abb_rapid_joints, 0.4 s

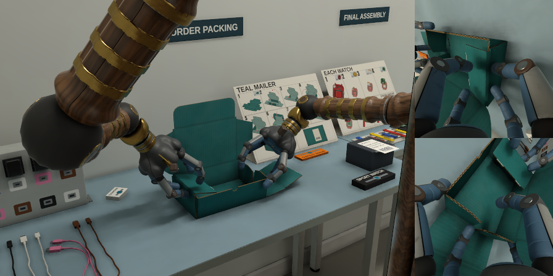R joints 56 23 -70 72 73 -74 2, 637 -112 61, 5 77 -64, 100 -8 -1, 166, tips 0 -91 177, 45 0 179, -1 95 180, -45 1 180. L joints 59 43 -98 84 76 -61 -24, 638 116 87, 4 -59 -80, -70 56 -45, 74, tips 0 33 180, 41 -1 178, -1 -60 185, -37 -2 178. Torso joints 573. Base. Camera -293 558 590, 82 -46 -34, -50 -87 -4
T_ROB_R: MoveAbsJ [55.8,23.2,-69.8,72.1,73.1,-74.3,1.7], vmax, fine, tool0;
T_ROB_R: g_MoveTo 166.4;
T_ROB_R: Set_thumb [0.0,-91.3,177.1];
T_ROB_R: Set_index [44.8,0.0,179.0];
T_ROB_R: Set_middle [-0.8,94.8,179.8];
T_ROB_R: Set_ring [-45.3,1.5,180.2];
T_ROB_L: MoveAbsJ [59.1,42.6,-97.9,83.9,75.9,-60.8,-23.9], vmax, fine, tool0;
T_ROB_L: g_MoveTo 73.9;
T_ROB_L: Set_thumb [0.0,33.3,179.6];
T_ROB_L: Set_index [41.4,-1.1,178.4];
T_ROB_L: Set_middle [-1.3,-60.2,185.0];
T_ROB_L: Set_ring [-36.6,-2.0,178.0];
Set_torso [573.3];
Set_base [0.0,0.0,0.0];

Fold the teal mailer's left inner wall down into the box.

T_ROB_R: MoveAbsJ [55.5,23.3,-69.8,71.9,73.3,-74.4,1.6], vmax, fine, tool0;
T_ROB_R: g_MoveTo 143.2;
T_ROB_R: Set_thumb [0.0,-75.7,178.9];
T_ROB_R: Set_index [44.6,0.0,178.4];
T_ROB_R: Set_middle [0.1,88.5,181.0];
T_ROB_R: Set_ring [-45.7,1.7,180.3];
T_ROB_L: MoveAbsJ [59.0,42.6,-97.9,83.8,76.0,-60.8,-24.0], vmax, fine, tool0;
T_ROB_L: g_MoveTo 57.5;
T_ROB_L: Set_thumb [0.0,23.2,180.4];
T_ROB_L: Set_index [35.0,-0.1,180.0];
T_ROB_L: Set_middle [-0.4,-52.3,187.0];
T_ROB_L: Set_ring [-31.1,0.1,179.8];
Set_base [0.0,-0.1,0.0];
